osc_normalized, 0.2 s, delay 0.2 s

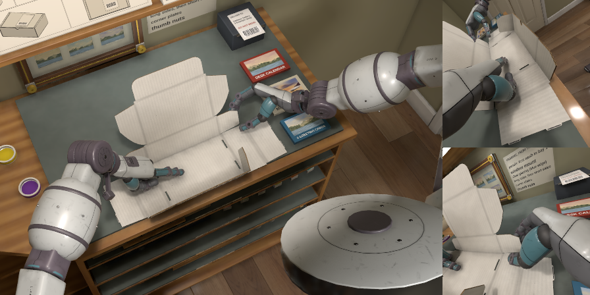R 749 -179 866, -1 82 -58, 100 1 -1, 40, tips 21 28 154, 30 88 155, 6 89 154. L 686 175 819, -1 11 -99, -5 99 11, 0, tips 37 -102 107, 39 -183 112, 7 -50 80. Base. Camera -50 345 2261, 45 -26 -85, -46 -89 3

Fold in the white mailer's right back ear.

[-0.129, 0.069, 0.028, 0.000, 0.000, 0.000, 0.32, 0.000, 0.000, 0.000, 0.000, 0.000, 0.000, 0.000, 0.000, 0.000, 0.000, 0.000, 0.000, 0.000, 0.000, 0.000, 1.00, 0.000, 0.000, 0.000, 0.000, 0.000, 0.000, 0.000, 0.000, 0.000, 0.000, 0.000, 0.000]
